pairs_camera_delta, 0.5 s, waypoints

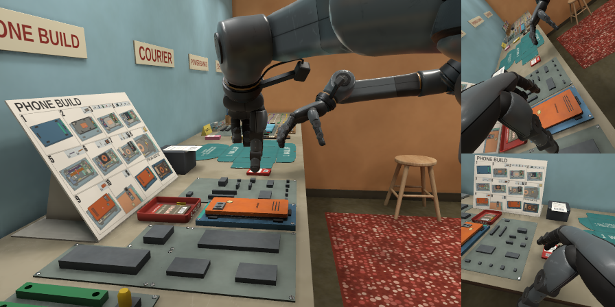R 204 -36 954, -15 94 -30, -94 -4 33, 96, tips 17 -13 122, 29 106 123, 6 107 125, -18 107 121. L 44 6 619, 4 97 22, -4 22 -97, 64, tips 17 9 123, 29 -101 125, 6 -43 75, -13 -40 66. Base. Camera 1083, -3 -98 -21

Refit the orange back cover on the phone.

R: position x=+0 y=+0 z=+0 thumb thumb_x=+0 thumb_y=+0 thumb_z=+0 index index_x=+0 index_y=+0 index_z=+0 middle middle_x=+0 middle_y=+0 middle_z=+0 ring ring_x=+0 ring_y=+0 ring_z=+0 | L: position x=+6 y=-6 z=-21 rotation rx=-0.3 ry=+0.2 rz=-0.4 grip=-1 thumb thumb_x=+0 thumb_y=+0 thumb_z=+0 index index_x=+0 index_y=+0 index_z=+0 middle middle_x=+0 middle_y=+0 middle_z=-1 ring ring_x=+0 ring_y=+0 ring_z=-1 | base forward=+0 left=+0 turn_left=+0.0
